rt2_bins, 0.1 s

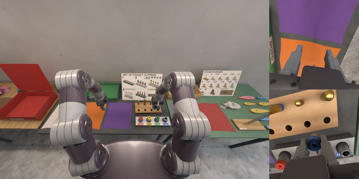R 449 -188 128, 1 1 -100, -1 -100 -1, 31. L 431 258 168, 0 -1 -100, -100 1 0, 52. Base. Head 0 48. Camera 22 0 838, 67 0 -74, 0 -100 0

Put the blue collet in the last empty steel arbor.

0 122 121 130 128 128 128 198 128 128 128 128 128 128 114 128 128 128 128 128
